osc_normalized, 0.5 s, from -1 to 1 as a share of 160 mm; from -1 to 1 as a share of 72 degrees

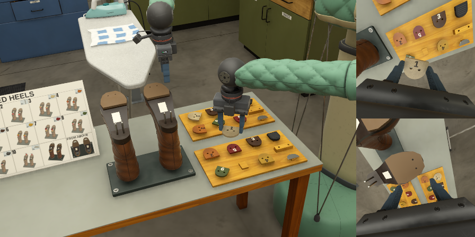R 777 -281 318, 1 0 -100, -48 -88 0, 72. L 702 -25 183, 0 0 -100, -57 82 0, 57. Base. Camera 1376 656 886, -46 -68 -57, -80 60 -7

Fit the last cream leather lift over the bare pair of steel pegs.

[-0.660, -0.240, -0.479, -0.001, 0.001, -0.150, -0.31, 0.583, -0.399, 0.686, -0.001, -0.004, 0.274, 0.16, 0.000, 0.000, 0.000]
